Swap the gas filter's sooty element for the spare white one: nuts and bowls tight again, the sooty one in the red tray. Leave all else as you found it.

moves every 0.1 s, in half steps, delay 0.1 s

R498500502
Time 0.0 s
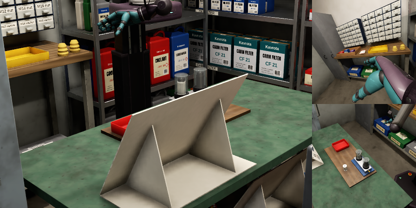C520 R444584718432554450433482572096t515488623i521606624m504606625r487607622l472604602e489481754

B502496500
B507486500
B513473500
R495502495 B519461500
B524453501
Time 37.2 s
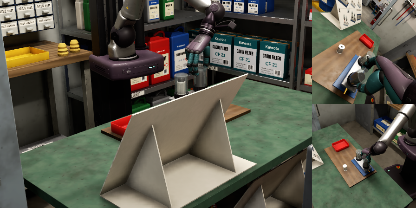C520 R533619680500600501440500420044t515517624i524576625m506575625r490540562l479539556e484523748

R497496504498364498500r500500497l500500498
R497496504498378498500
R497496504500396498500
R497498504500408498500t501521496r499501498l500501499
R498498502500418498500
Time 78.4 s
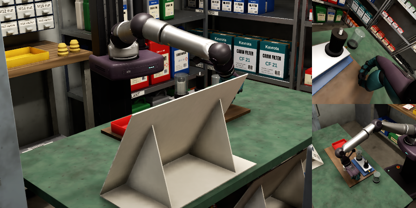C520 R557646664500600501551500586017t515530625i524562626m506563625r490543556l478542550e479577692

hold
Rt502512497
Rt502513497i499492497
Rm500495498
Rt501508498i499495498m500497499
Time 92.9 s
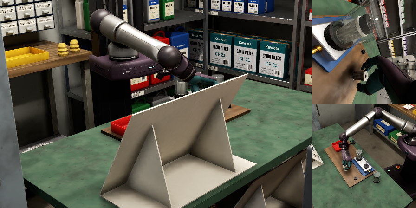C520 R538640638535588468567500574040t515518624i524572625m506573625r490540566l479540559e442572690

Rt500505500i500496500m500495500
Rt500505500i500496500m500495500
Rt500505500i500496500m500495500
Rt500505500i500496500m500495500
Rt500505500i500496500m500495500
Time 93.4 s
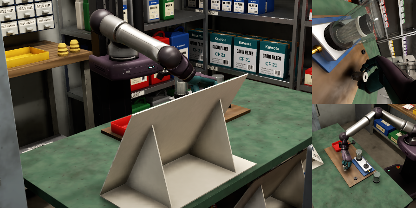C520 R538640638535588468567500574026t515524625i524566625m506565625r490540566l479540559e441572690

Rt499500500i500496500m501500500
Rt500506499i499499500m500498499
Rt501512497i499497499m500495498r500500497l500500498
Rt502517496i499495498m499492497
Rt502515496i499494498r500500497l501500497
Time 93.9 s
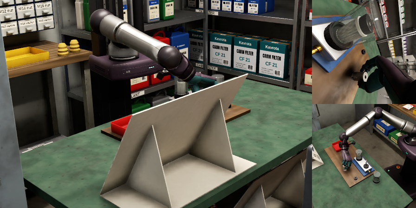C520 R538640638535588468567500574023t515526624i524565625m506564626r490541565l479540558e441572690

Rt501515496i499492498m500491497r500500497
R500484502l501501498e498502500
R500460502r500500497l500500498
R499426504502504500500
R496396510502506498500r500501497l500500498
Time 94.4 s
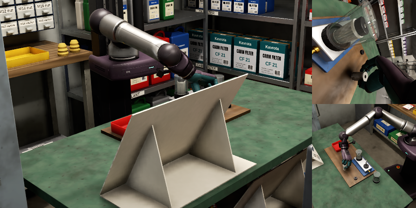C520 R538637638535588468567500574022t515527624i524564625m507564626r490540561l479540555e441571690

R494380533504506501500
R490382567504506503500t501515496r500501497l500501498
R486394603505506505500
R484410627507508507500
R480424639507508509500r500501499l500501499
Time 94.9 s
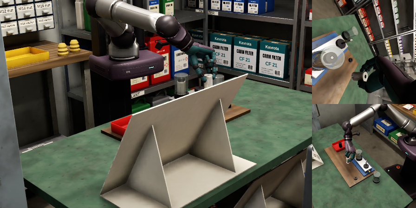C520 R537614650533589469571499571022t515527624i524564625m507564626r490541557l478541552e437556698

R481430645508508510500
R481442633507506509500
R484456615507506507500
R488480583505504505500
R493506552
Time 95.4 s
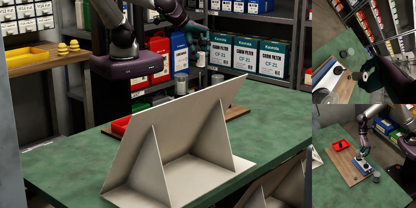C520 R533602676526592471574500567022t515527624i524564625m507564626r490542556l478542551e430537717

R496518524502502500500
hold
hold
R497500504
hold
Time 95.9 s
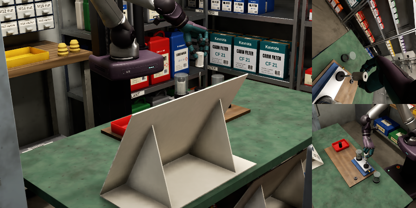C520 R532604681525593472575500566022t515527624i524564625m507564626r490542556l478542551e428535720

hold
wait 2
R500512502496500497500
R500524502495500495500
R500532502495500495500
R500530502
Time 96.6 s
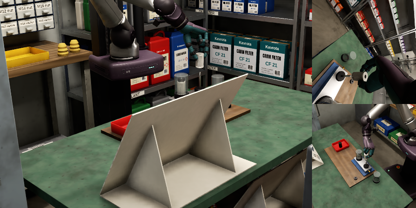C520 R532606681526592471575500566022t515527624i524564625m507564626r490542556l478542551e428535720

R500530502
R499532504
R498544502
R498556502
R498564502
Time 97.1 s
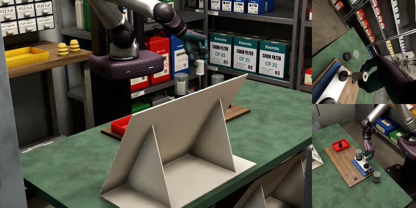C520 R533613681527591470575500566022t515527624i524564625m507564626r490542556l478542551e427538717

R498566502
R498554502
R500538502
R500520502
hold
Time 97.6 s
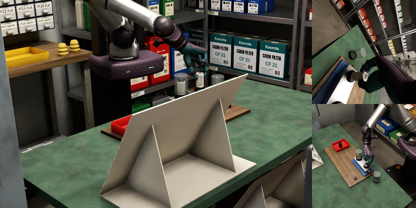C520 R532625681527591470575500566022t515527624i524564625m507564626r490542556l478542551e427543712

hold
R498500502
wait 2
Rt502514496m499491496r499501499
Rt502511497i499494498m499493497r500501499
Rt501504499i500498499m500498499r501500500
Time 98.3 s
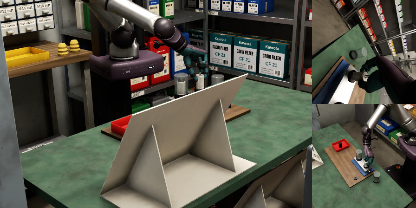C520 R532626681527591470575500566022t515527624i524564625m506564626r490542556l478542551e427543712

R498498502t500499500i500501500m501501500r500499500
Rt500497500i500503500m501504500
R500494502t500495500i500505500m500505500
R500474500503496505500t500484500i500518500m500519500r500499502l501498502
R502450500508492512500t500487500i499516500m500517500r500499506l500499503
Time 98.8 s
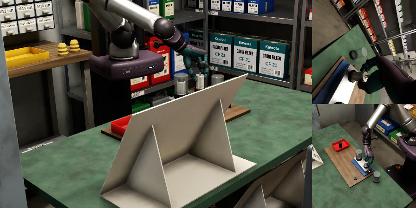C520 R532626681527591470575500566029t515523624i524567625m507567626r490542556l478542551e427543712

R505426497513488517500t500492500i499510500m500511499r500499505l501498506
R511420494517486521500m500502499
R527442482517486521500r500500502l500500503
R548478468517484521500r500500502l500500502
R574518450519484522500r500500502l500500502
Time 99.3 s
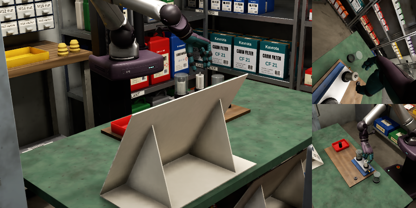C520 R534614680519596479570502572056t515511624i524582625m507583625r490541562l479539557e435540712

R592546437520482524500r500500502
R601570432520480524500r500500502
R596588438519480522500r500500502
R573602452513480517500
R548606470508482512500
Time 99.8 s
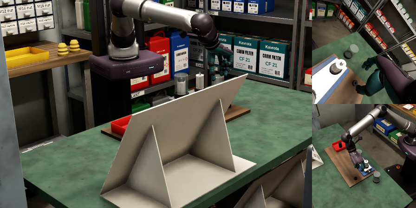C520 R551623668505600496559500581056t515511624i524582625m507583625r490541565l478539559e464559696

R523588486503486507500
R507564495
R500534498500496500500
R500516500
hold
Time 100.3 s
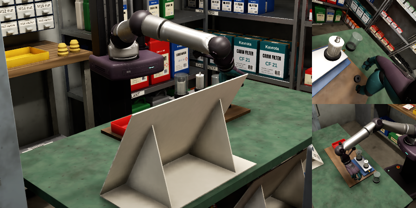C520 R557640664500600500552500586056t515511624i524582625m507583625r490541566l478539559e478575693

hold
hold
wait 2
R496514499t500505500i500495500m500495500
R494530499
R494540499t500505500i500495500m500495500
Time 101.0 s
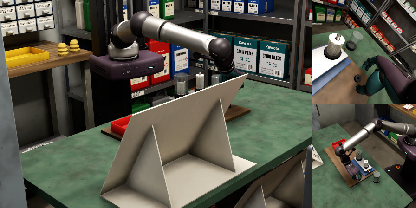C520 R558641664500600500551500586054t515512624i524581625m507582625r490541566l478539559e479576692

R496536499t500504500i500495500m500495500
R498522500t500504500i500495500m500495500
Rt500504500i500495500m500495500
R498502502t500504500i500495500m500495500
R498500502t499504500i500495500m500496500
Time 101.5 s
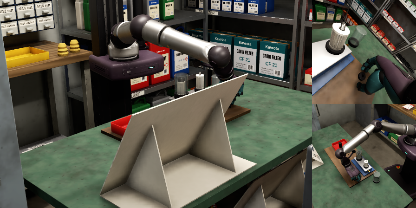C520 R557647663500600500551500586039t516519624i524573625m507573625r490541566l478539559e479578692

Rt499504500i500495500m500496500
Rt500504500i500495500m500496500
Rt500505500i500495500m500496500
Rt500505500i500494500m500495500
Rt500505500i500494500m500495500
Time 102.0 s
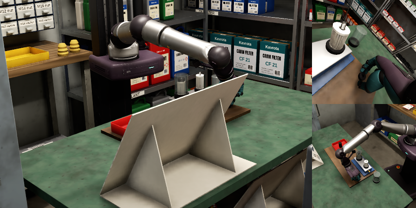C520 R557648663500600500551500586026t515525625i524565626m507567625r490541566l478539559e479578692

Rt500505500i500494500m500495500
Rt500503499i500498499m500499500
Rt501508498i499497499m500498499r500500499l501500499
Rt501513496i499495498m499496498r500500497l501500497
Rt501514496i499493498m499495498
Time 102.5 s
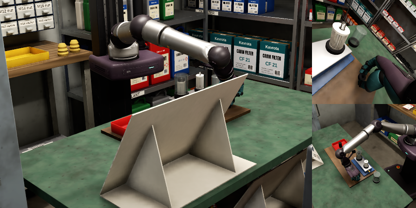C520 R557648663500600500551500586020t515527625i524561626m507564626r490541566l479539559e479578692

Rt501514496i499492497m500493497r500500497
Rr500500497l500500498
R498486502500496500500l500500498
R498466502500492500500r500500497l500501498
R498438502500486500500
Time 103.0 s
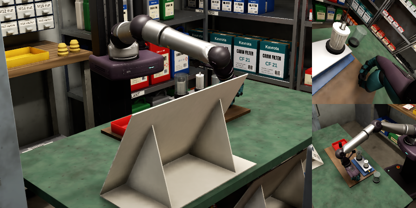C520 R557647663500600500551500586018t515529624i524561625m507563625r490540561l479539555e479578692

R500412500500482500500t502514497r500501497l500501498
R493392505500476500500
R486378512500470500500
R465376524500468500500m499494498r500501498l500501498
R442384541500466500500
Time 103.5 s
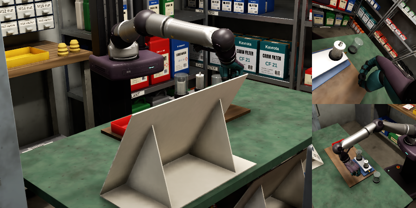C520 R556630664500600500538500592018t515529625i524561625m507563625r490541558l478541553e483574695

R419402555500468500500e427420510
R403420566500470500500r499501499
R403440566500474500500
R412456560502480502500
R433474545502484502500
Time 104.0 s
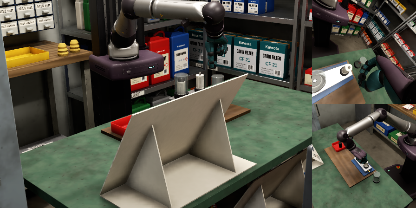C520 R541610674501600499517501599018t515529625i524561625m506563625r490542556l478542551e469557698

R458496529502488500500
R477508516502492500500
hold
hold
hold
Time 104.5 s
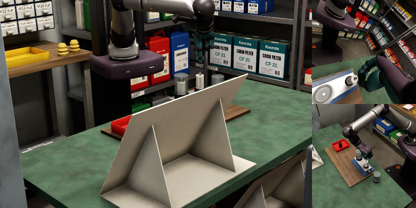C520 R533608680500600500509500600018t515529625i524561625m506563625r490542556l478542551e461551700

hold
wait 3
R498516502
R498532502
R498544502
R498544502
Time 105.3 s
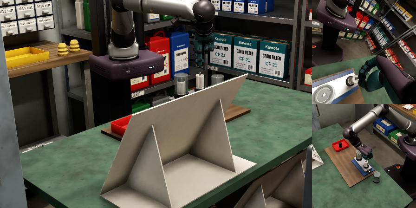C520 R533612680500600500508500600018t515529625i524561625m506563625r490542556l478542551e461552700

R495536503t503514496i498492498r500501500
R496524501500496500500
R498514502500478500500
R498506502500458500500
R500504502500444500500
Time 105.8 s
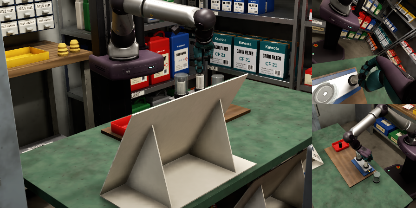C520 R532618680500600500502500600018t516529625i524561626m506563625r490543556l478542551e461554698

R498502502500440500500
R500502502500456500500
hold
R498498502500490500500
hold
